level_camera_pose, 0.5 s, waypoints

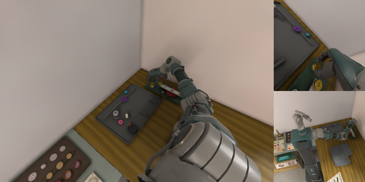R 112 628 638, 0 100 1, -92 -1 40, 19, tips 15 29 124, 24 64 125, 7 64 126, -10 40 63, -21 39 57. Base. Head -46 48. Camera 684, 0 75 67, 100 0 0
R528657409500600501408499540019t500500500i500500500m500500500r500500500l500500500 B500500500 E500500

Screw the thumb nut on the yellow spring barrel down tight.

R528657409500600501479499598004t502512496i499494498m500492497r500500495l500501497
